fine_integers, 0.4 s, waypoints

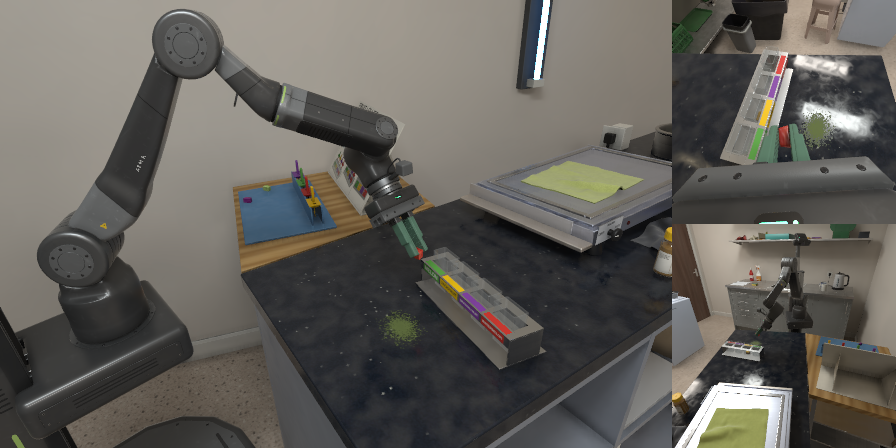R 566 -393 935, -3 -63 -77, -100 5 0, 15. Base. Camera 4 -862 1366, 55 70 -45, 76 -64 -8
56636,-39350,93530,17741,-18633,6372,1507,0,0,0

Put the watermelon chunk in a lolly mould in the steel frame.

57421,-53714,95098,14775,-20575,5354,1234,4,2,-1
